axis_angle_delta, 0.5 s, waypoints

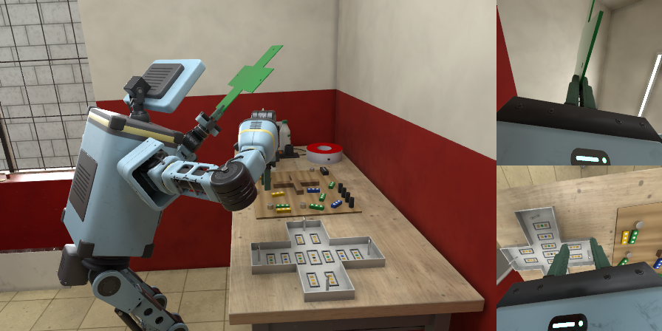R 349 -405 199, 0 -1 -100, 45 89 -1, 40. L 499 83 377, 70 -23 68, -64 21 74, 4. Base. Camera -322 -1282 635, 54 78 -32, 81 -58 -5

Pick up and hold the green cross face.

right position: 0.0 0.0 0.0
left position: -6.7 15.7 8.0; rotation: -0.09 -0.75 0.65 33.8; gripper: 0.0
base: 0.0 0.0 0.0
